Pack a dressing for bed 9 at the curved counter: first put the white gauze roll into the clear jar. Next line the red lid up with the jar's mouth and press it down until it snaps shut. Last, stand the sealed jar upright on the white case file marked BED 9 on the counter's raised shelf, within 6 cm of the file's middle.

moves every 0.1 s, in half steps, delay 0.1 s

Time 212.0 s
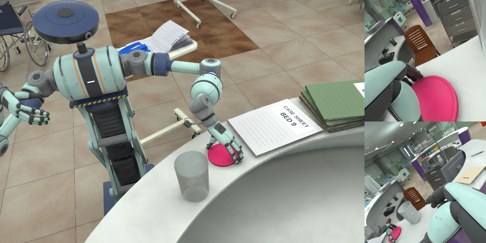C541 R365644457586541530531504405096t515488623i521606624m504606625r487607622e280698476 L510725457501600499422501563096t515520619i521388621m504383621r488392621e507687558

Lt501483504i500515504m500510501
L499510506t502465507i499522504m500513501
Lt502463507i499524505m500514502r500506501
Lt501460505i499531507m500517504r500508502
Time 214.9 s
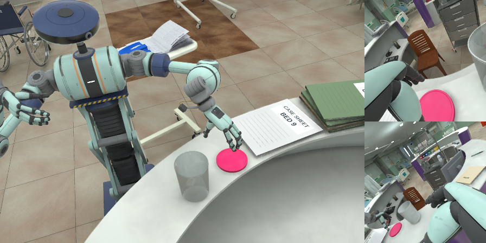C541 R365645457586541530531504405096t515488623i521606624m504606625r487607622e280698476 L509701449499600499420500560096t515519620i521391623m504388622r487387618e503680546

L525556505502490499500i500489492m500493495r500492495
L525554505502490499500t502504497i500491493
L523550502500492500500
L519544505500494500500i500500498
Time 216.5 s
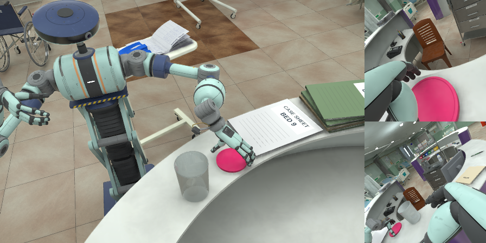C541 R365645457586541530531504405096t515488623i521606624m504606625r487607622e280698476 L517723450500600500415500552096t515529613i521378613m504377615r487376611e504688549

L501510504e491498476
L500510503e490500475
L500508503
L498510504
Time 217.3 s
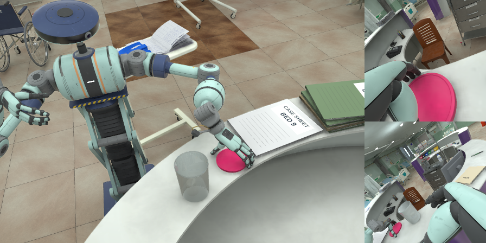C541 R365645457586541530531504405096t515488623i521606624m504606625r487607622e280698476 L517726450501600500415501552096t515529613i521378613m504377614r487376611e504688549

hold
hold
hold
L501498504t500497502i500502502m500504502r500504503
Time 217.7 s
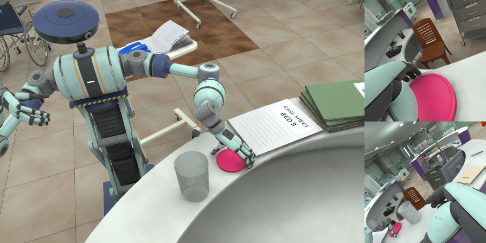C541 R365645457586541530531504405096t515488623i521606624m504606625r487607622e280698476 L517726450500600500415500552096t515529613i521378613m504377615r487376611e504688549

Lt500493504i500506504m500507505r500508505
Lt500490506i500509506m499511507r500511507
Lt500490506i500511507m499513508r500511507
L498502504i500510507m499515508r500511506
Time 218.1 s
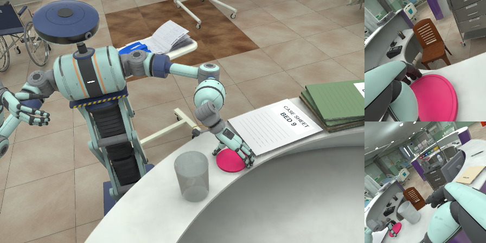C541 R365645457586541530531504405096t515488623i521606624m504606625r487607622e280698476 L517725450501600499415501552096t515521618i521386619m504380619r487387618e504688549

Li500508505m500516506r500510504
Lt500499500i500502500m500505500r500501501
Lt500486504i500511502m500507500r500501500
Lt501468507i499519504m500510501r500497499
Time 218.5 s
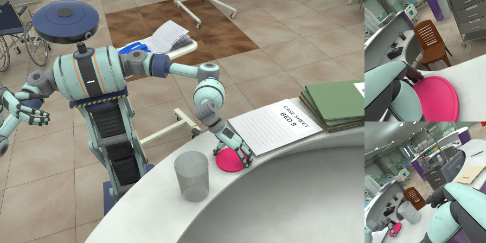C541 R365645457586541530531504405096t515488623i521606624m504606625r487607622e280698476 L518725449501600499415502552096t515521619i521388621m504385621r487392621e504688549

Lt502462507i499522505m500513503r500503501
Lt502462506i499526506m500518505r501507502
Lt501460505i499530507r501508502
Lt501460504r501508502
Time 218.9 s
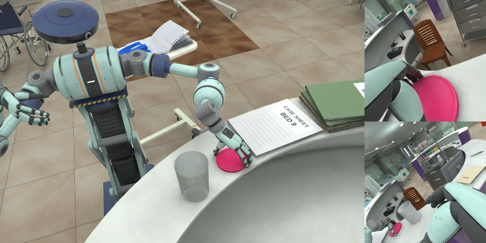C541 R365645457586541530531504405096t515488623i521606624m504606625r487607622e280698476 L518725449501600499415502552096t516517620i521389621m504388622r487393621e504688549

L498508504
hold
Lt500460504m501515503r501510502
Lt499460504r501508502
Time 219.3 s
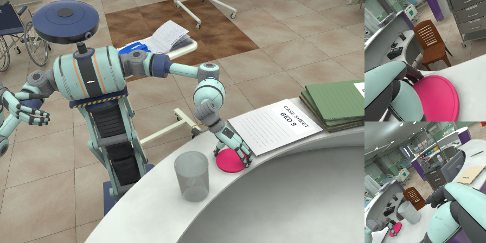C541 R365645457586541530531504405096t515488623i521606624m504606625r487607622e280698476 L517724449501600499415502552096t516516621i521388621m503388622r487393621e504688549

hold
hold
L497486503
L496460501503502503500t498461503r501509502
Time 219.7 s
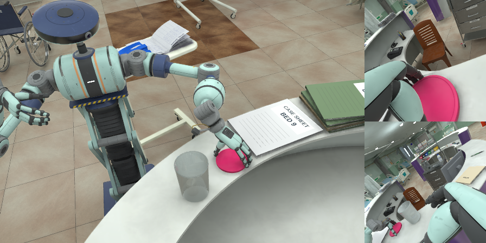C541 R365645457586541530531504405096t515488623i521606624m504606625r487607622e280698476 L517724450501600499415501552096t517516621i521388621m504388623r487393621e504687549

L493426495501504502500
L489404493500506500500
L481392490500506500500t497461503m502514502
L475390485500506500500
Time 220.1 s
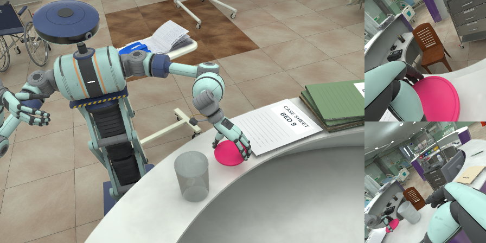C541 R365645456586541530531504405096t515488623i521606624m504606625r487607622e280698476 L516706447500600500416500555096t517516621i522388621m504388623r487393621e502682544

L464398472500506500500e461456426
L457408463498506501500e454452421
L444420453498506501500e444454412
L432434445499508498500t496461503i498531506r501510503e436458412
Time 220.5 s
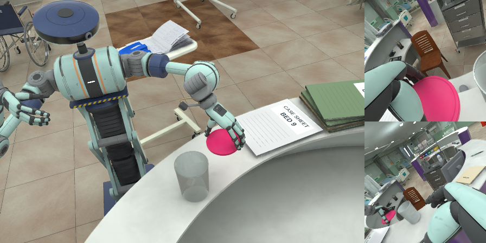C541 R365645456586541530531504405096t515488623i521606624m504606625r487607622e280698476 L507687439499600499419500558096t516516621i522388621m504388623r487393621e496673533

L423454437499508498500
L421468435500508500500
L420484436498506501500t496461503r502512503
L426494441497506500500
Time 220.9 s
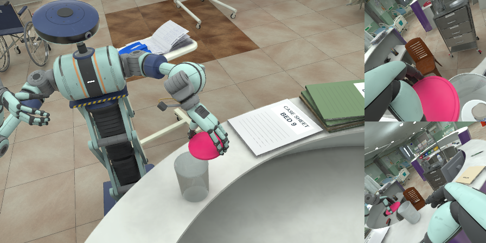C541 R365645456586541530531504405096t515488623i521606624m504606625r487607622e280698476 L493680427500600500422500562096t515516621i522388621m504388623r487393622e487667522

L441500456
L458500470500504500500
L478500489
hold
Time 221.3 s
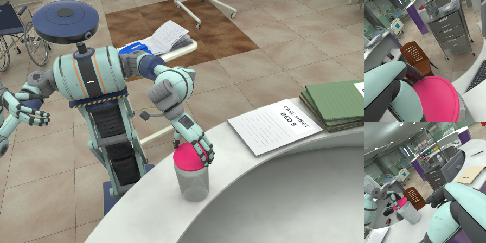C541 R365645456586541530531504405096t515488623i521606624m504606625r487607622e280698476 L482680417500600500424500565096t515516621i522389621m504388623r488393622e477665513

L499500506497500500500
hold
hold
L495518507497500503500
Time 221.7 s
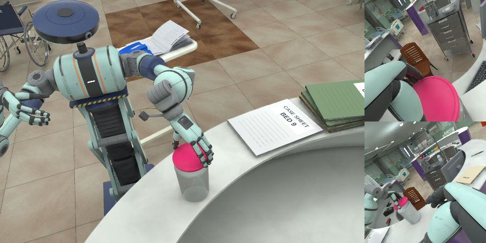C541 R365645456586541530531504405096t515488623i521606624m504606625r487607622e280698476 L482680417500600498424501565096t515516621i522389621m504388623r488393622e477665513

L494534508494498505500t497462503m502513502r501513503
L496538508494498505500
L499526508
L499520506498500501500
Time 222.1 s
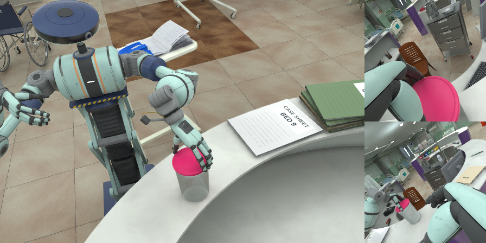C541 R365645456586541530531504405096t515488623i521606624m504606625r487607622e280698476 L482687418498600495423502564096t515516621i522389621m504388623r487393622e480671515

L498516504
L495516504
L497524505
L498532504
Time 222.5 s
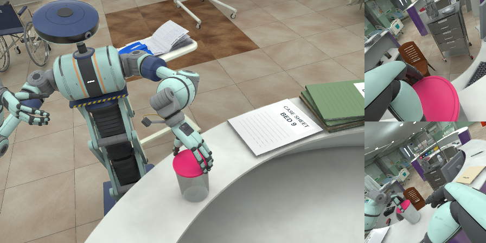C541 R365645457586541530531504405096t515488623i521606624m504606625r487607622e280698476 L481688418498600494423502564096t515516621i522388621m504388623r487393622e481672515

L498540501t498463503i497532506r501514503e486512486
L500548500t501459503i499530506m500518503r500508501
L500552500
L497550500
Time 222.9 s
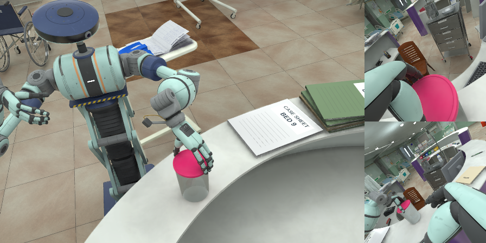C541 R364645457586541530531504405096t515488623i521606624m504606625r487607622e280698476 L481690418497600493423502564096t515515622i522386620m504386622r487391621e482672516

Lr501508502
Lt501461502i498533508r501507502
R505500496
L502534499
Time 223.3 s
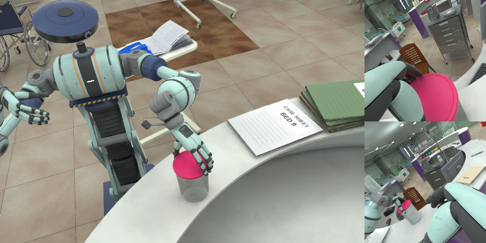C541 R364645457586541530531504405096t515488623i521606624m504606625r487607622e280698476 L481691418500600491423506564096t517513622i522384619m503386622r486391620e483674517

L502522499
L502508499
L499496498
L500482503
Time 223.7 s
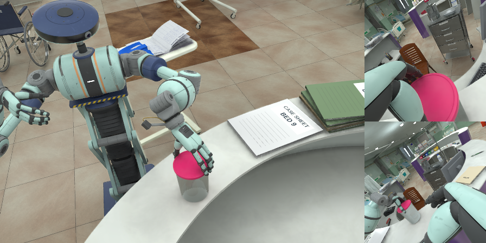C541 R365645457586541530531504405096t515488623i521606624m504606625r487607622e280698476 L482691418500600492423505564096t518513622i522384619m503386622r486391621e482673516

L506466513
L516450526500502503500
L534440542
L553440555498504501500
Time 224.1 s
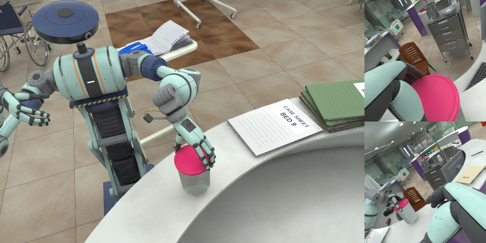C541 R365645456586541530531504405096t515488623i521606624m504606625r487607622e280698476 L484684420498600494424502564096t519513622i522385620m502387623r486391621e482670516

L569456565498504501500
L578472571498504501500
L581490574t497462502e536502548
L580494577498502501500
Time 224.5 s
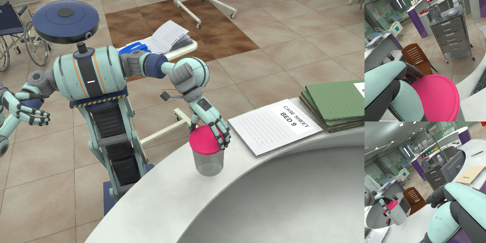C541 R365645456586541530531504405096t515488623i521606624m504606625r487607622e280698476 L499676433497600493425502566096t519513622i522385620m502386623r486391621e491668526

L580496579497502500500
L579498578497504500500
L580500577
L582498575498502501500
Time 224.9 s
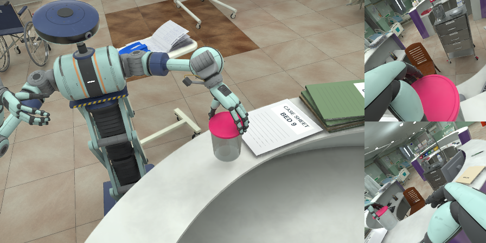C541 R365645457586541530531504405096t515488623i521606624m504606625r487607622e280698476 L518676450497600492427503568096t518513622i522385620m502386623r486391621e502671545

L579498575498502501500
L580498577498502501500
L582498578497502500500
L582498578497502500500
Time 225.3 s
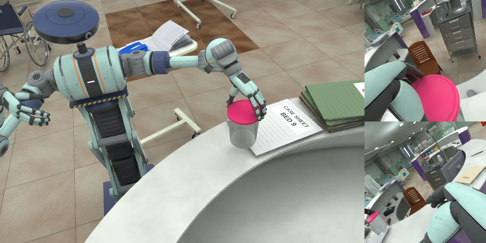C541 R365645456586541530531504405096t515488623i521606624m504606625r487607622e280698476 L533676462496600491427503569096t518513622i522385620m502386623r486391621e506673555

L580498577497502500500t496461502i498531508r502507502
L579500575498502501500
L579506575498502501500
L578512573499502498500e501498517
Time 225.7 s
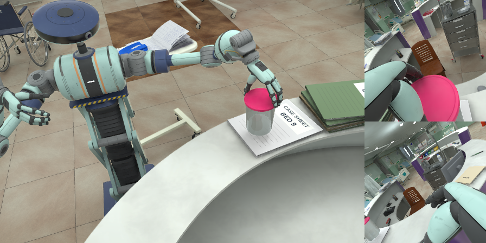C541 R365645457586541530531504405096t515488623i521606624m504606625r487607622e280698476 L550676478495599490429504570096t517513622i523385620m502386623r487391621e508674566

L571524568499502498500
L565534564497502500500i498514503m503523503r501511503
L545536546t500519499i500489498m500502501r500506500
L530530530t501530500i501483498m500493500r499499499
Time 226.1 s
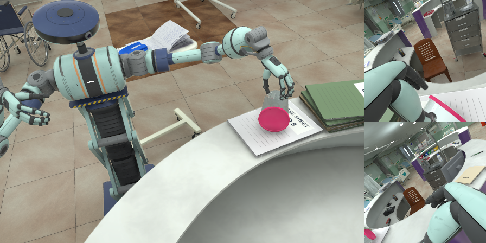C541 R365645457586541530531504405096t515488623i521606624m504606625r487607622e280698476 L565682492495599488430505571057t514480625i520411627m505406626r488400623e509675577

L513518516t501529499m499491500
L502506506
hold
R498500504 Lr500499500
